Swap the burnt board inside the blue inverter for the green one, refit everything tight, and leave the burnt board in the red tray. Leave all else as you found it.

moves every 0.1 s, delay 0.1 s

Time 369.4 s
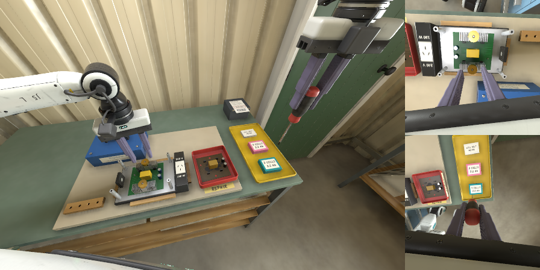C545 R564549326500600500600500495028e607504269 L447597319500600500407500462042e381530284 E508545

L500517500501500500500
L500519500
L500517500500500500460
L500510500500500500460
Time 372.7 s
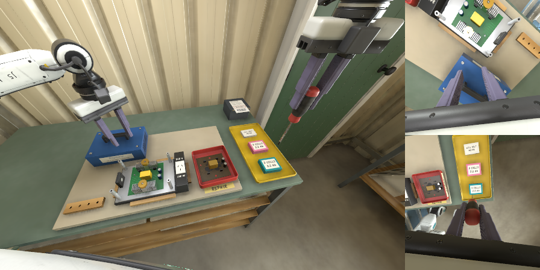C545 R564549326500600500600500495028e607504269 L426589335500600499453500412045e377528279 E508545

L468502523501455501500
L471501521501461501500
L480501515500473500500
L491501507500489500500
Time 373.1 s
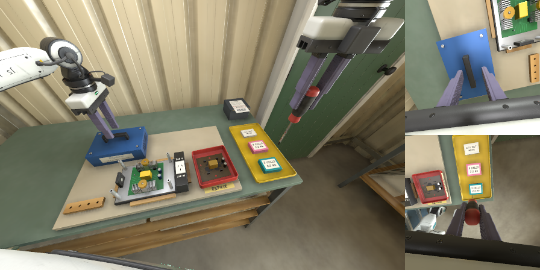C545 R564549326500600500600500495028e607504269 L412589344500600499516499401045e377528279 E508545

L498500502501498501500
hold
hold
L500509500
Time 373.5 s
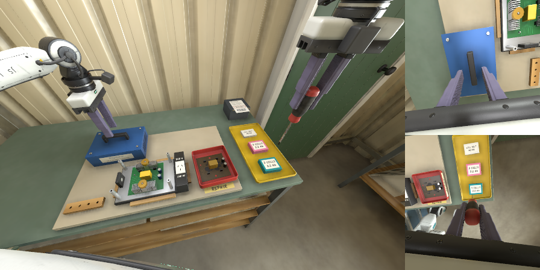C545 R564549326500600500600500495028e607504269 L411590345499600500521500402045e377528279 E508545

L500517500
L500518500
L500516500
L500516500
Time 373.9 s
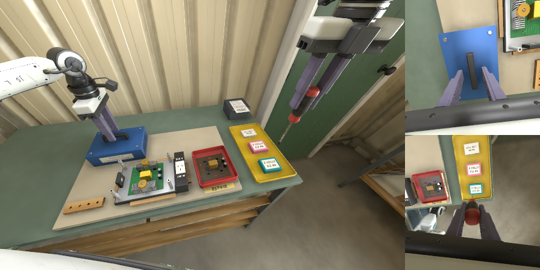C545 R564549326500600500600500495028e607504269 L411597346499600500521500402045e377531279 E508545

L500514500
L500508500
hold
L500500500
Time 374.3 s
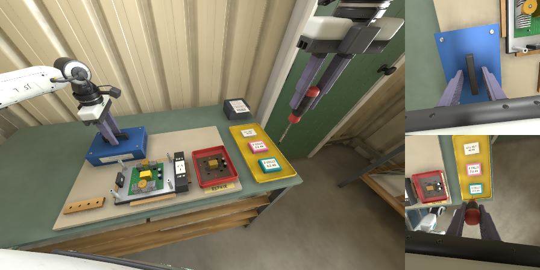C545 R564549326500600500600500495028e607504269 L411601346499600500521500402045e377532279 E508545

L500500500500500500460
L500500500500500500460
L501500500500500500460
hold
L500500500500500500470
hold
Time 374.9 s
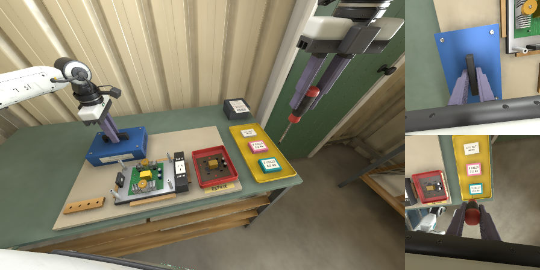C545 R564549326500600500600500495028e607504269 L411601346499600500521500402015e377532279 E508545

hold
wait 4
L500483500
L500466500e501488500
L501458500e501485499
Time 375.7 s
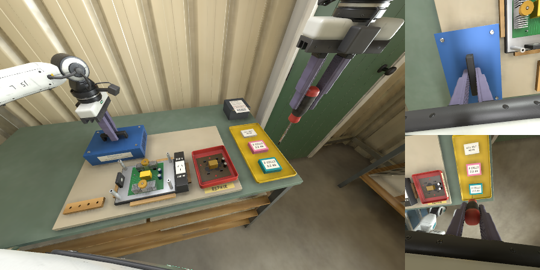C545 R564549326500600500600500495028e607504269 L411596345499600500521500402016e377531279 E508545

L501458499
L504463496
L510471491
L521483479
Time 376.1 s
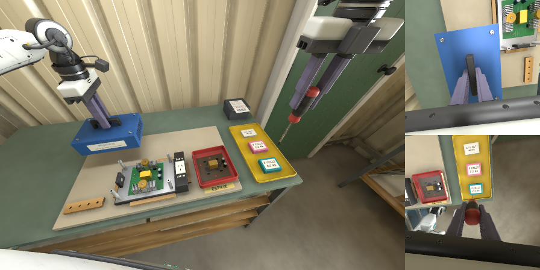C545 R564549326500600500600500495028e607504269 L412580344499600500521500402016e378526279 E508545

L533493469
L539500463500501499500
L541503461
L542504460e501497501
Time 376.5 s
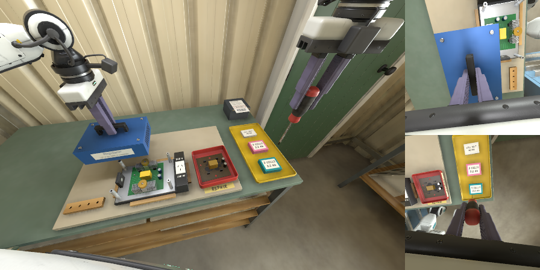C545 R564549326500600500600500495028e607504269 L427577331499600501520501402016e376525277 E508545

L541503461e504495505
L536503465e506495507
L530503470e507496508
L523502477e508496508
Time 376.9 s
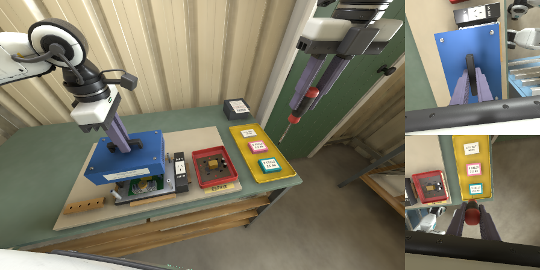C545 R564549326500600500600500495028e607504269 L443579315499600501520501402016e378523279 E508545

L517501484e507497507
L509500491e504498504
Le501499501
hold
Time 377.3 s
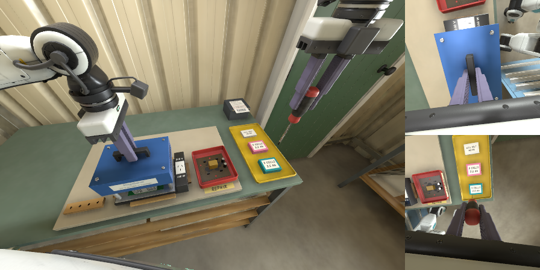C545 R564549326500600500600500495028e607504269 L449580309500600500520500402016e380522281 E508545

hold
L501503500
L501508500
L500512500
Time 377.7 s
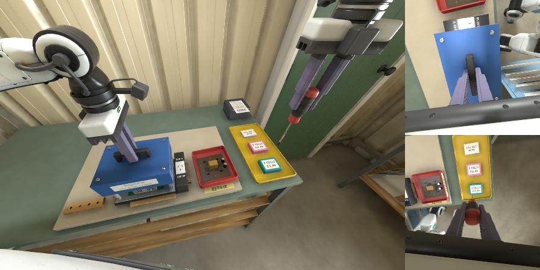C545 R564549326500600500600500495028e607504269 L449581309500600500520500402016e380523281 E508545

L500515500
L500517500
L500517500
L500516500
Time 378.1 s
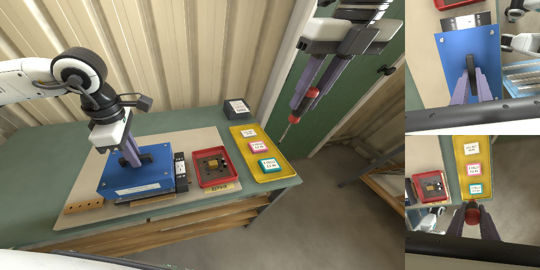C545 R564549326500600500600500495028e607504269 L449589309500600500520500402016e380526282 E508545

L500516500
L500513499
L500509500
L500508500
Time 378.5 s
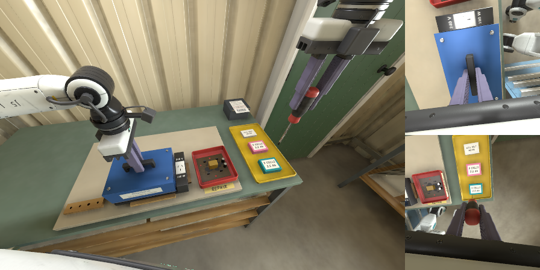C545 R564549326500600500600500495028e607504269 L449596309500600500520500402016e379528282 E508545

L500507500
L500504500
hold
hold
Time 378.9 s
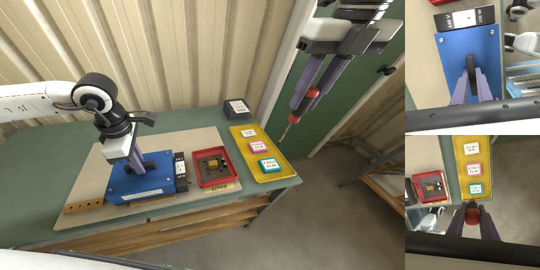C545 R564549326500600500600500495028e607504269 L449598309499600500520500402016e379529282 E508545

L500502500500500500531
hold
hold
L500501500
hold
